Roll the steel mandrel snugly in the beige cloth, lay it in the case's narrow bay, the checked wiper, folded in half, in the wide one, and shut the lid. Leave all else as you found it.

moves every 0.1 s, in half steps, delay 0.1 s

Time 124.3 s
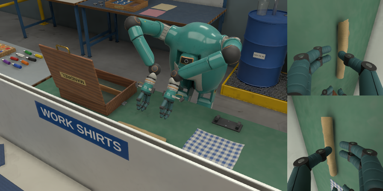C534 R493725556463575445541566563015t500484643i512517645m488516645e482629632 L522725537464575445459434437014t500515643i512484645m488484645e605641551

Rt500504500i500497500m500497500 L499498498t500497500i500503500m500502500
Rt500494503i500503502m500504502 Lt500507503i500496502m500496502
Rt500496501m500503501 Li500497501
B505500500
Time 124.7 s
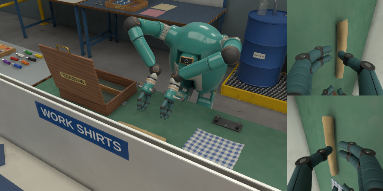C534 R493725556462573443540568561014t500484645i512516646m488516646e481630632 L522725538463573443459432439014t500516645i512485646m488484646e604642551

B518500500
R498502496 B534499500
B547499500
B552499500
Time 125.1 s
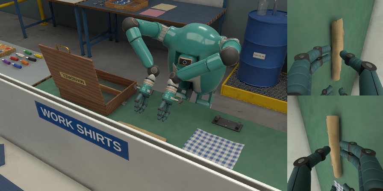C534 R488724549462573443540568561020t500481645i512518647m488518647e478630626 L518724530463573443460432439019t500519645i512482646m488483646e600642545

B548499500
B535500500
B518500500
hold
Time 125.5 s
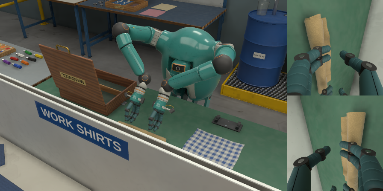C534 R477725532462574444541568561020t500481645i512518647m488518647e467630609 L506725513463574443459432439020t500519645i512482646m488483646e589642528

hold
hold
R499502498
hold
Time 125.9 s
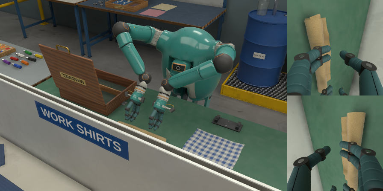C534 R478724533462573443540568561020t500481645i512518647m488518647e466630609 L507724515463573443459432439020t500519645i512482646m488483646e589642527

hold
hold
hold
hold
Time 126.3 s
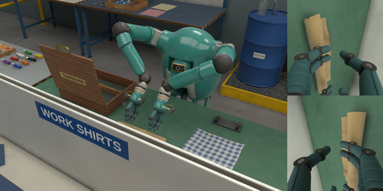C534 R478725533462573443540568561020t500481645i512518647m488518647e466630608 L507724514463573443459432439020t500519645i512482646m488483646e589642527

R500502500 L500502500
R501516502 L500514500
R500530504 L500526500
R499534503 L499532498
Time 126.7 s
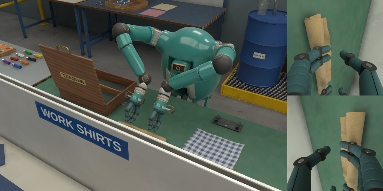C534 R478727533462573444540568561020t500481645i512518647m488518647e466631608 L507726514463573443459432439020t500519645i512482646m488483646e589643527

R500530500 L499530498501500502500
R502526499 L500526500
R501522502e503512492 L501522502
R500516500 L500516500
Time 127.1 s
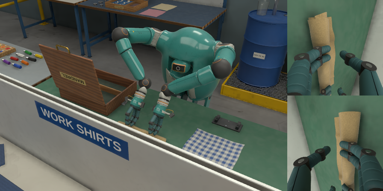C534 R478733533462573443540568561020t500481645i512518647m488518647e465636606 L507732514463573443460432439020t500519645i512482646m488483646e588648526

R498512501 L500512500
hold
Ri500504501m500505501 L500508500i500496502m500496502
R498508501m500506502 Li500494502m500494502
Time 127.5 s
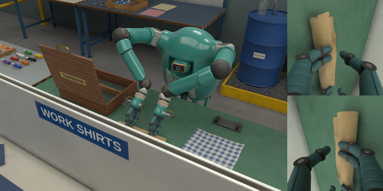C534 R478734533462573443540568561016t500481645i512515645m488514645e465637605 L507733514462573443460432439016t500519645i512486645m488486645e587649526

Ri500506502m500507502
R496508497m500508503 L498506496i500492503m500492503
R489506486498500501500i500507502m500509503 L490506485498500501500i500491503m500491503e495498503
R480506472496500502500i500508502 L482506471496500502500i500491503m500491503
R475508468495500504500i500508502m500510503 L477508467495500503500i500490503m500490503
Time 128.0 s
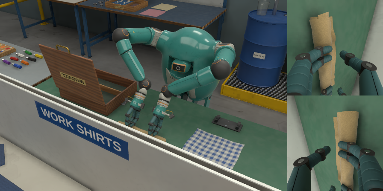C534 R477734532462572443540569560016t500481645i512515646m488514645e465638605 L506733513462573443460431439016t500519645i512486646m488486646e587649526

R475508468494500505500i500508503m500510503 L477508467494500505500
R473506468488500508500i500509503 L478506468488502508500i500491502m500490502
R474508470486500509500m500510503e500522491 L478508468485502510500i500491502m500490502
R474512470487500511500i500508502e505524487 L475512468486500509500
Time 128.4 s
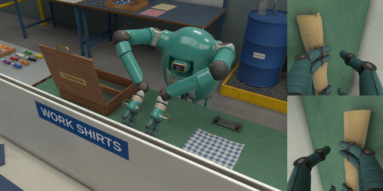C534 R473733525460568438538574556019t500481645i512517647m488517647e465641604 L502732506459568439463426444019t500519645i512483647m488483647e585651527

R473514468487500511500e503530488 L477514467488500508500
R474514470486500511500m500508501e501536488 L478516468486500511500
R478510473484500512500i500508501e500532491 L480514472484500512500m500491502
R485494483488500508500e499512498 L487516482488500508500i500493501
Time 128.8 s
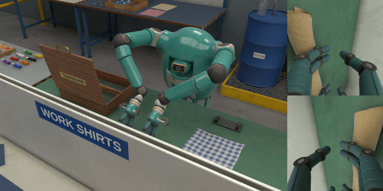C534 R468733518455558432532581548020t500481645i512518647m488519648e466645602 L497732499455558432468419451020t500519645i512481647m488482647e583656527

R491482495498500501500m500506500e498488505 L494516492
R503478510512500492500i500503500e501462511 L498516496496500502500m500493501
R514486524525500483500i500496499m500496499 L499516498i500494500
R523498533529500482500i500494499m500494499 L499516498m500494500
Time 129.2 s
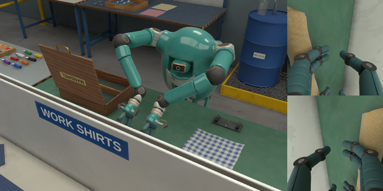C534 R467730517455558432532582548027t500481645i512525648m488525648e466643602 L495731496453554430470416455021t500519645i512481647m488480648e583657527

R526512534525500483500i500494499m500494499e493484512
R516526523515500490500m500496499e486512507 L499518498i500495500m500495500
R504532509e488528499 L499518498
R500522500e496516497 Lm500495501
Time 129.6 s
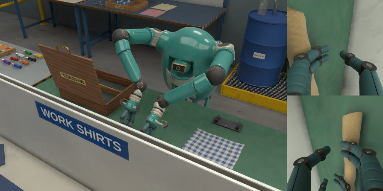C534 R471732524462573443540568561021t500481645i512519647m488519647e465639605 L495731496453553430470415456021t500519646i512481647m488480647e582658527

Re499506498 Li500495501m500496501
Ri500503501 L500518500
R498508496i500504501m500504502
Ri500505501m500506502 Lm500496500
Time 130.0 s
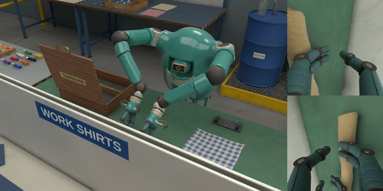C534 R472734524462573443540568561016t500481645i512514646m488514645e464642605 L494731496453553430470415456020t500519646i512482646m488481647e582658527

Ri500506501m500507502 Li500494502
Ri500507502m500507503
Rm500508503
Ri500507502m500509503 Li500495501
Ri500507502
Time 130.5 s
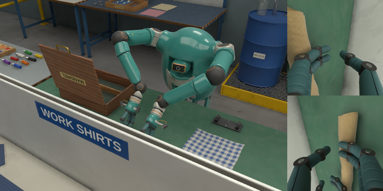C534 R471734524462573443540568561017t500481645i512516646m488515646e464641605 L494731495453553430470415456020t500519646i512481647m488482646e582658527

R494508492i500508502m500509502 L497518495497500504500
R488508484m500510502 L491516486495500504500m500495501e491514504
R485508478498500501500i500508503m500510503 L496504493496500502500
R485510478495500503500 L505486506501500497500i500496500
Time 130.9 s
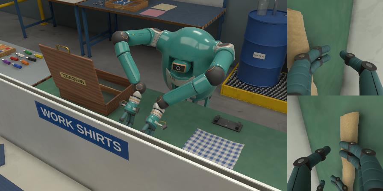C534 R470733522462573443540568561019t500481645i512518646m488517646e464642605 L493731494452552429471415457021t500519646i512481647m488481646e582658527

R485512478495500504500 L511480513510498493500m500497501
R486512480495500504500 L508480512520498486500i500501500m500500501
R484512481494500505500m500508502 L509488509528500480500i500503500m500503500
R483512479492500506500i500505501 L507488510535500476500i500504499m500504499
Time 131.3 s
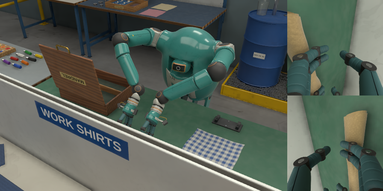C534 R468733518461570440539571558021t500481645i512519648m488518647e465644604 L496728497457563435465422448024t500519646i512478647m488478648e583653527

R483512479490500507500 L505490511541500474500e493458512
R482514482490500507500i500504500 L504490509541500474500
R486516489 L501494506541500474500
Rm500507501 L498500505541500471500
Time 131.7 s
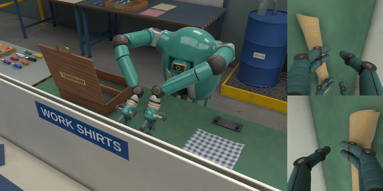C534 R465732513458565436536576554020t500481645i512518647m488519647e465646603 L497726499471585456453447429021t500519646i512482646m488481647e582645529

L495502504541500471500
Rm500506501 L493502504542500473500
L495504503539500474500
L496504502532500478500
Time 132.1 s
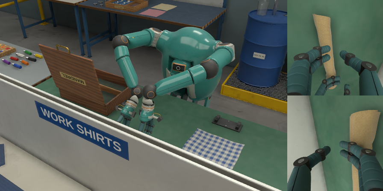C534 R465732513458564436536577553020t500481645i512517647m488518647e465647603 L497726501490598485446481418020t500519646i512482646m488481647e574651532

L496504502520500486500
L497502499508500494500
R497514504m500506501 L501500497
Ri500507501 L501502497500500500500
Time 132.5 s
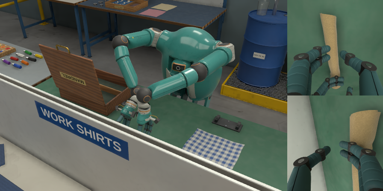C534 R465732513458564436536577553020t500481645i512517646m488518647e465647603 L497726502498600497445497417020t500519646i512482646m488481647e564659538

hold
L497502499
Ri500507502
Lt500502500i500498500m500499500
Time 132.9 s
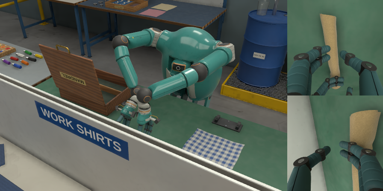C534 R465732513458564436536577553020t500481645i512517646m488518647e465647603 L497726502498600497445497417020t500519646i512482646m488481647e564659538

Ri500507502 L500504500500498500500t500510500i500490500m500490500
L501510502502494499500t500518500i500482500m500482500
L502514504502490499500t500517500i500483500m500482500
Rm500505500 L503516505502490499500i500488500
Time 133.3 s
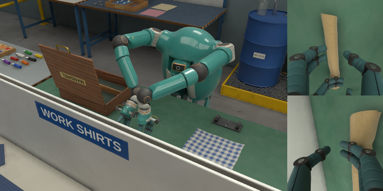C534 R465732513458564436536577553020t500481645i512518647m488518647e465647603 L497728502498600498447497415043t500531646i512470647m488470647e564659538

L503516505504488498500
L503518505504488498500t500502500
Rm500506501 L500524504501492497500
Ri500507501 L501532502501496497500
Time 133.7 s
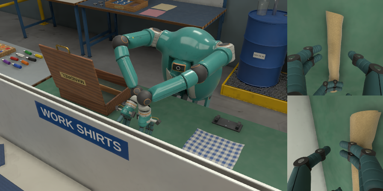C534 R465732513458564436536577554019t500481645i512518647m488517646e465647603 L498731503499600500454499411059t500538646i512462647m488462647e564661538

L501540502
Rm500507502 L500542500
L499536498
L499528498
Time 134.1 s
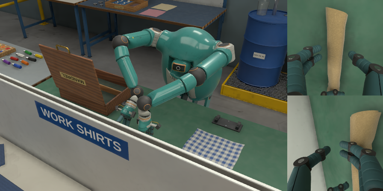C534 R465732513458564436536577554019t500481645i512518647m488518646e465647603 L498739504500600500455500411059t500539646i512462647m488462647e562665539

L499522498
L498518501
L499512498
L499506498
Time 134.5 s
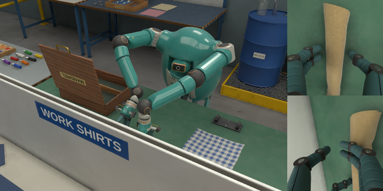C534 R465732513458564436536577553020t500481645i512518647m488518646e465647603 L498743504500600500455500411059t500539646i512462647m488462646e561669539

hold
Rm500506502 Lt500501500
Lt500499500i500502500m500502500
L500504500t500490500i500510500m500510500
L500502500t500488500i500512500m500512500
L499500498t500488500i500512500m500512500
Ri500506501 Lt500487500i500512500m500512500
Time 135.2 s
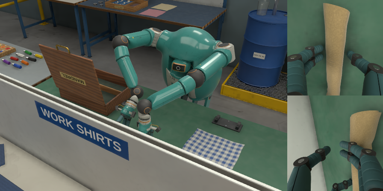C534 R465732513458564436536577554020t500481645i512518647m488518647e465647603 L498743504500600500455500411048t500533646i512468647m488468647e561669539

Lt500487500i500512500m500512500
Lt500488500i500511500m500512500
Lt500490497i500507498m500507498
Lt500477491i500518494m500517494
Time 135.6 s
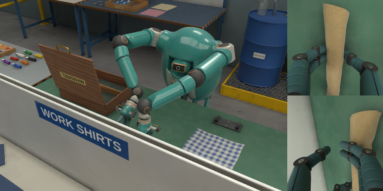C534 R465732513458564436536577554020t500481645i512518647m488518647e465647603 L498742503500600500455500411030t500524647i512477648m488477648e561668540

Lt500466483i500526489m500526489
Rm500507501 Li500527489
hold
hold
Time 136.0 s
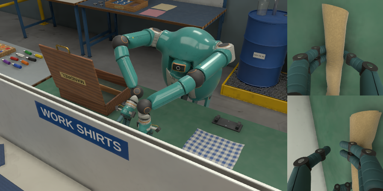C534 R465732513458564436536577554020t500481645i512518647m488518647e465647603 L498742503500600500455500411028t500523646i512478647m488478647e561669540

Rm500507501
R496506502 L500502500500500500500
R496498502e504494498
R498488501e504486500
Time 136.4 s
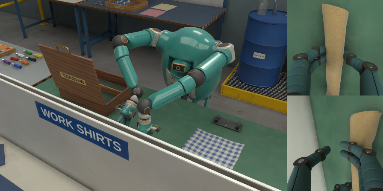C534 R464732513458565436536576554021t500481645i512519647m488519647e464647603 L498743503500600500456500410027t500522646i512478647m488478647e561668539

R501480502500500500500
R504478509513498494500i500499500m500500499
R508482516528496484500i500496499m500496499
R512484521538494477500i500495499m500495499e494470516
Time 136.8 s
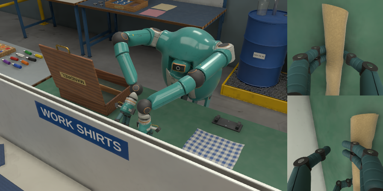C534 R465728515461570440537572559025t500481645i512523648m488523647e465642604 L498743503500600500456500410027t500522646i512478647m488478647e562668539

R514486520542494473500e488492512
R509494514546494471500m500497500
R506500504547492473500
R507508501547492473500
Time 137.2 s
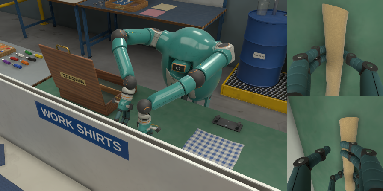C534 R467726518478591464545542578021t500481645i512519647m488519647e464640606 L498743503500600500456500410027t500522646i512478647m488478647e562668539

R507506501545492474500
R506504499540494476500
R504504498531496482500
R503504501522496487500
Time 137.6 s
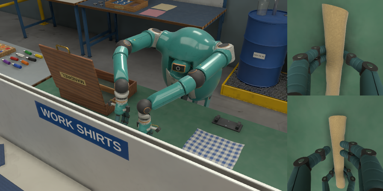C534 R469727519496600493546508589020t500481645i512519647m488518647e470652598 L498743503500600500456500410027t500522646i512478647m488478647e562668539

hold
hold
hold
hold
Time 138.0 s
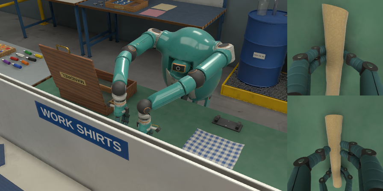C534 R470727519500600500544500590020t500481645i512519647m488518647e477658593 L498743503500600500456500410027t500522646i512478647m488478647e562668539

R499506498t500496500i500503500m500503500
R497514499t500488500i500511500m500512500
R497518499t500481500i500519500m500520500
R499520498501502502500t500484500
